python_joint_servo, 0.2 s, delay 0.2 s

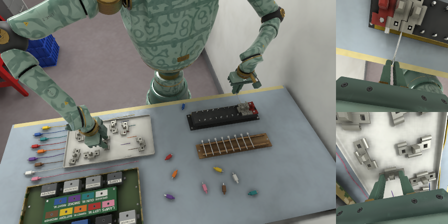R joints 53 84 -96 106 -116 48 -60, 290 -448 28, 4 12 -99, -95 30 0, 34. L joints 29 48 -59 120 79 -109 -99, 319 216 49, 1 0 -100, -25 -97 0, 8. Torso joints 383. Base. Camera 699 -335 769, -48 23 -84, 43 90 0
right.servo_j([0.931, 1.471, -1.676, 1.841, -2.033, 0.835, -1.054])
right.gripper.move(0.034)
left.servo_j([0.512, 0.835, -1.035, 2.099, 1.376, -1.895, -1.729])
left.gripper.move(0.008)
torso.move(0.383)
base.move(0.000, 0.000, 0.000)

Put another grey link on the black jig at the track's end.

right.servo_j([0.929, 1.469, -1.678, 1.840, -2.036, 0.831, -1.050])
left.servo_j([0.519, 0.828, -1.034, 2.087, 1.380, -1.898, -1.734])
left.gripper.move(0.000)
